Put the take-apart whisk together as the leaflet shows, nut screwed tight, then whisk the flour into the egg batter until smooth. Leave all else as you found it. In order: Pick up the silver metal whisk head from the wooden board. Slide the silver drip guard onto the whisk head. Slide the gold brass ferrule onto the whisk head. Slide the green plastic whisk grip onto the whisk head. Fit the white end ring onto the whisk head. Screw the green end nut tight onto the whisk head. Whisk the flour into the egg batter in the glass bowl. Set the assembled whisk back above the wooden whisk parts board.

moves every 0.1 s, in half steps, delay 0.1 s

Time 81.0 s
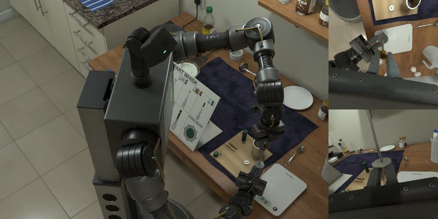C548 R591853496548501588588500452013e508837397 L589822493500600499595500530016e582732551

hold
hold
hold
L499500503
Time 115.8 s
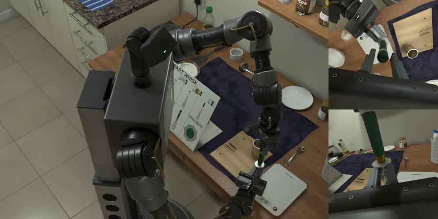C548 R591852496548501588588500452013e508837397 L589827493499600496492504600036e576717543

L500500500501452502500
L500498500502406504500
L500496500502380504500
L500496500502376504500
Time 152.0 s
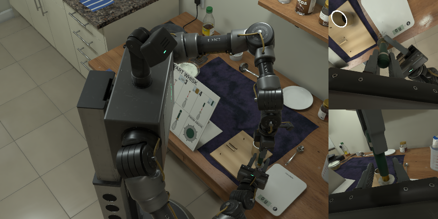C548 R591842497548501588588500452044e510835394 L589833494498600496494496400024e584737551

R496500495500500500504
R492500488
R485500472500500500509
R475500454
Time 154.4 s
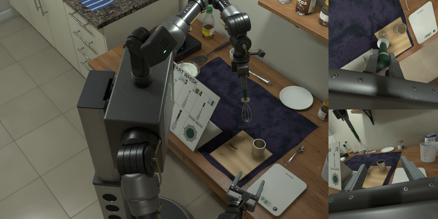C548 R577839472548501588588500452080e493827373 L579816574516597481492482402024e542738641

L449518612490500491500
L442522611490500491500
L437524609490498493500
L434522608492498492500e349566510
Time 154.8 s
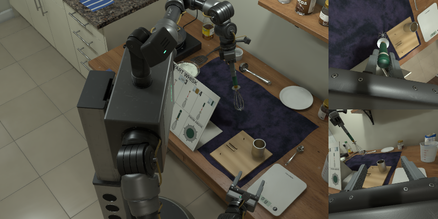C548 R577839472548501588588500452080e493827373 L569821600522594473490474404024e502762657

L433516606496500495500e364526499
L430508608499500498500e377484494
L426502605e393460491
L420496606503500503500e404438486
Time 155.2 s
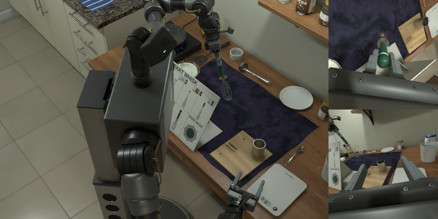C548 R577839472548501588588500452080e493827373 L557824619525592469490471405024e482764656

L417492605506500504500e418420482
L417488605510500507500e438406479
L418488602514500511500e461408480
L420490597520500515500e483416481
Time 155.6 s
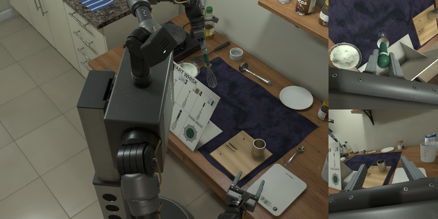C548 R577839472548501588588500452080e493827373 L538822644522594474491475404024e463745652

L425494592527498521500e497420484
L428496589532498527500e515430489
L440496573531500526500
L457498552523500518500
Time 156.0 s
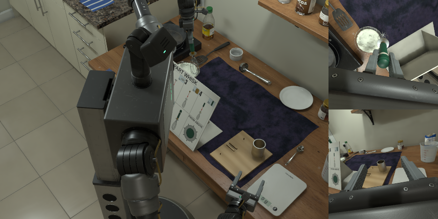C548 R577839472548501588588500452080e493827373 L525821660510599489493489401024e463733650

L477500528514500511500e512478497
L490500513e508484499
Le506492499
hold
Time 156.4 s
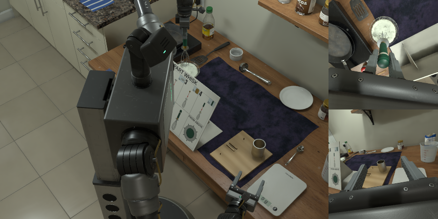C548 R577839472548501588588500452080e493827373 L519820668500600500493500400024e465728649

hold
hold
L502518495
L505536491
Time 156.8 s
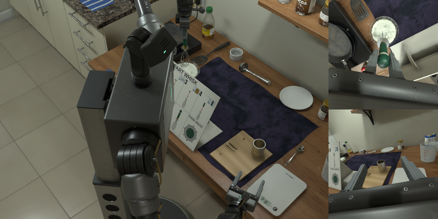C548 R577839472548501588588500452080e493827373 L519821668500600500494500400024e466728649

L506552489498500501500
L504554489
L515550493
L524540500
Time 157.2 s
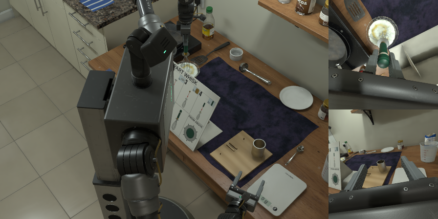C548 R577839472548501588588500452080e493827373 L520831666500600499494499400024e468732651

L519528527
L501518548
L459510540e481500496
L428506506502500499500e447488484
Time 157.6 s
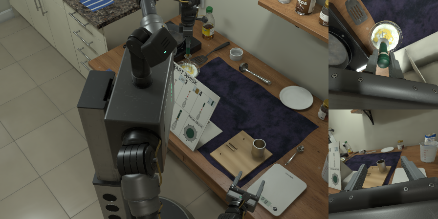C548 R577839472548501588588500452080e493827373 L521837672500600499494499400024e472735653

L434500451e438484479
L474498407
L543496415
L597498461
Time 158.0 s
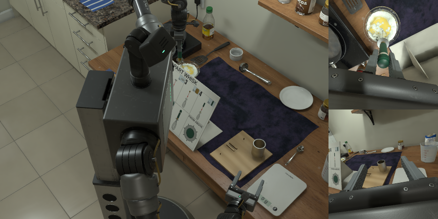C548 R577839472548501588588500452080e493827373 L513837661500600501494501400024e464733650

L599502535
L560504590e556526517
L481500600e501508502
L419496569
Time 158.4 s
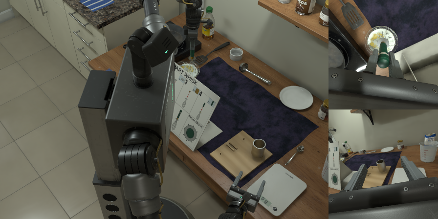C548 R578839472548501588588501452080e493827373 L529838669499600499494499400024e477737654

L393494500
L414496435
L484498400
L553498407
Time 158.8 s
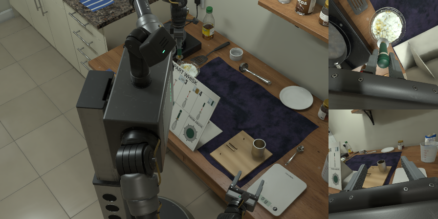C548 R577839471548501588588500452080e493827373 L512837664501600501494501400024e464733650

L598500465e569530526
L602502533
L552502588
L485500603
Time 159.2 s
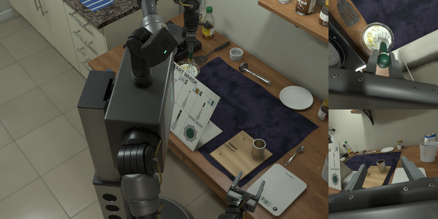C548 R577839471548501588588500452080e493827373 L529837663499600499494499400024e475737654

L419496564
L390496503e419474475
L418496434
L478498396
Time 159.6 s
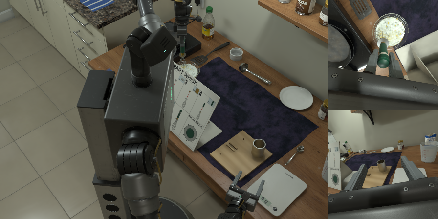C548 R577839472548501588588500452080e493827373 L514837672500600500494500400024e469734652

L552498411
L598500461
L597502536e578534527
L560502590
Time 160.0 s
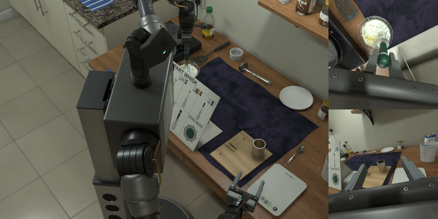C548 R577839471548501588588501452080e493827373 L526837661499600500493500400024e475736654

L482500598
L419498569
L393496502
L414494435e420476472
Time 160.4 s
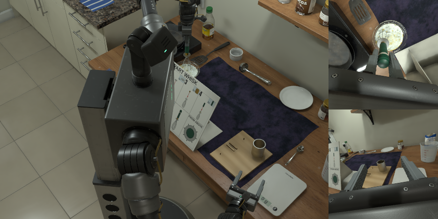C548 R577839472548501588588500452080e493827373 L519838675500600499494499400024e474736653

L483496398
L550498406
L597502468
L602504533
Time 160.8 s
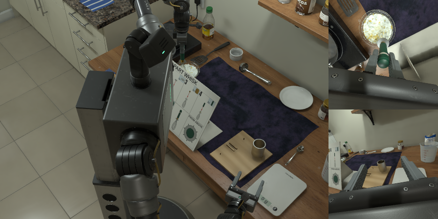C548 R577839471548501588588500452080e493827373 L521837658500600501493501400024e470735652

L552502586e553522516
L485500603e508508503
L419496564e455484487
L391494505e419472475
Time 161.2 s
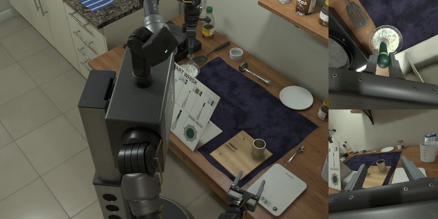C548 R578839472548501588588500452080e493827373 L525838674500600499494499400024e477737654

L420496433
L477498394
L552500411
L599500462
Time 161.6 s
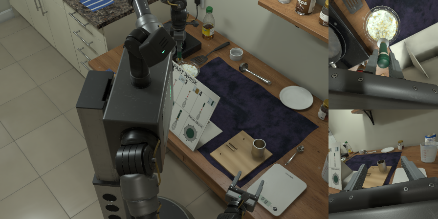C548 R577839471548501588588500452080e493827373 L515837659500600501494501400024e466733651

L599502535
L557502588e556526517
L480500599e501508502
L419496569
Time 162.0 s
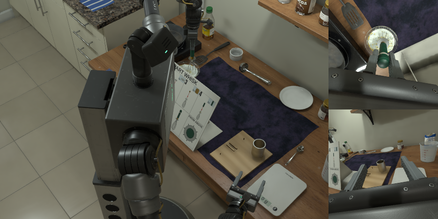C548 R578839472548501588588501452080e493827373 L529838669499600499494499400024e477737654

L393496502
L416496434
R501500497 L483498398
L551498407
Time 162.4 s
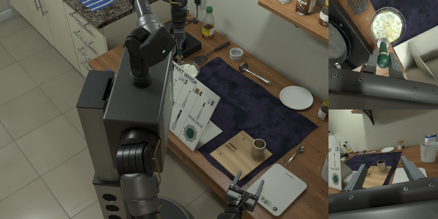C548 R577839472548501588588500452080e493827373 L511837667501600501494501400024e465733651

L596500466e570530526
L602502533e580538528
L554502587e553522516
L485500603e510502502
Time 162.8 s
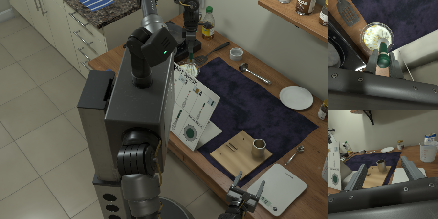C548 R578839472548501588588501452080e493827373 L529838666499600499494499400024e477737654

L419496564e455484487
L392494502
L421496435
L478498396
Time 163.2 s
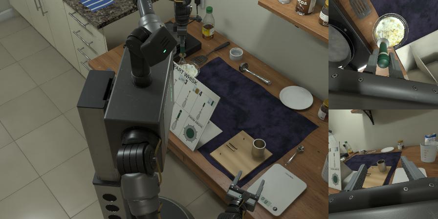C548 R577839472548501588588500452080e493827373 L512837670501600500494500400024e465733651

L551500414
L597500461e568528525
L593502533e575534526
L551502585e550520515
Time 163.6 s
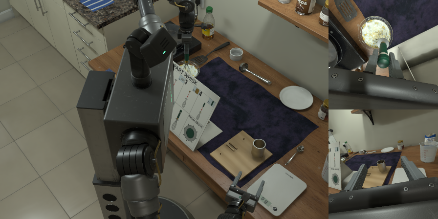C548 R577839471548501588588500452080e493827373 L524837659500600500493500400024e471735652

L480500588e504498500
L433496561e465484489
L436494528
L471496509
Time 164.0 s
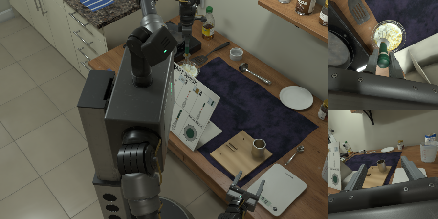C548 R577839472548501588588500452080e493827373 L519837674500600500494500400024e471735653

hold
hold
hold
hold
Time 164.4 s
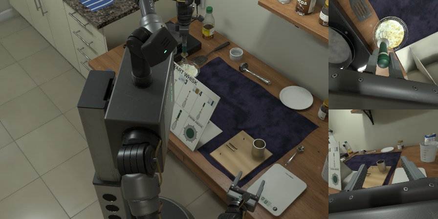C548 R577839472548501588588500452080e493827373 L519838674500600500494500400024e471735653

hold
L497496497
hold
hold
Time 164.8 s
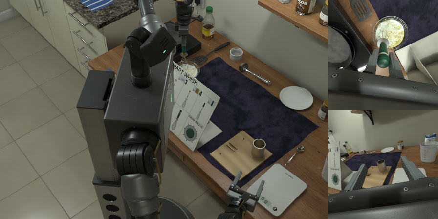C548 R577839472548501588588500452080e493827373 L518837674500600500494500400024e471735653

hold
hold
hold
hold
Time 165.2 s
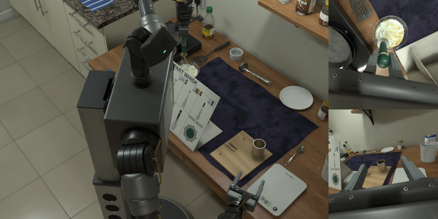C548 R577839472548501588588500452080e493827373 L518837674500600500494500400024e471735653

hold
hold
L468498453
L451498410
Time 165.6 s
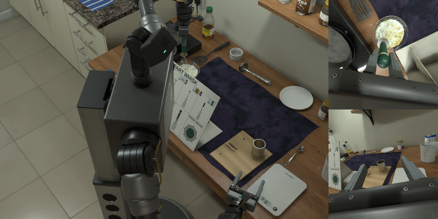C548 R577839472548501588588500452080e493827373 L517837672500600500494500400024e469734652

L510496404e485498496
L588494441e558528522
L603500531
L557504604
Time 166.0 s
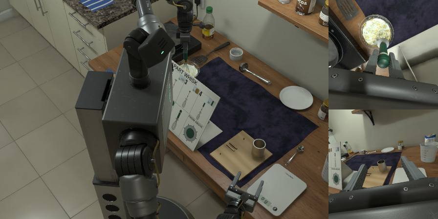C548 R577839471548501588588500452080e493827373 L526836661500600500493500400024e474736654

L458504598
L387498531e419472475
L404492438
L483492383
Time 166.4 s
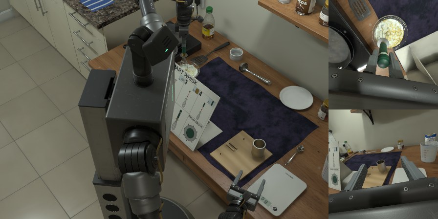C548 R577839472548501588588500452080e493827373 L515838672500600500494500400024e470734652

L577496426
L620502510
L565506587e559526520
L473504611
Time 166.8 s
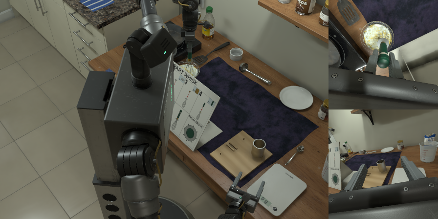C548 R578839471548501588588501452080e493827373 L529837666499600499493499400024e477737654

L397496544
L388492449
L470494393e456488485
L567498405e530520513
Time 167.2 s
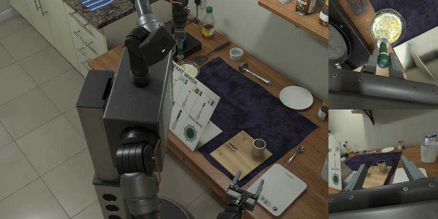C548 R576838471548501588588500452080e493827373 L512837664501600501494501400024e464732650

L611502494
L585506583
L490502605
L402498565e442478482
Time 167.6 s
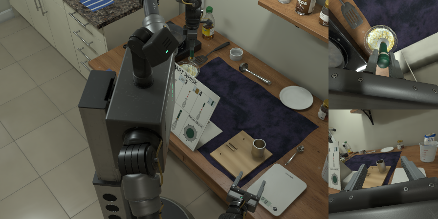C548 R578839472548501588588501452080e493827373 L529837669499600499494499400024e476737654

L391492472
L448492394
L547496405
L614500471
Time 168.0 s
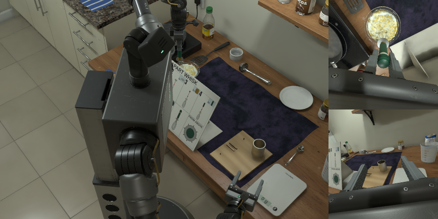C548 R576838471548501588588500452080e493827373 L513836661501600501494501400024e465732650

L593506561e575532526
L514506614e524516509
L421498573
L378492491
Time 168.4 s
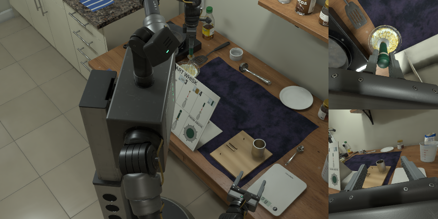C548 R578839472548502588588500452080e493827373 L523838674500600499494499400024e474735653

L436492410
L530496386
L601500457e563530524
L609504552
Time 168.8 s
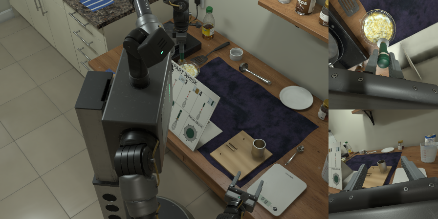C548 R577839471548501588588500452080e493827373 L521836658500600501493501400024e471734652

L529504603
L431502592
L387494507e419470475
L412492416504500498500
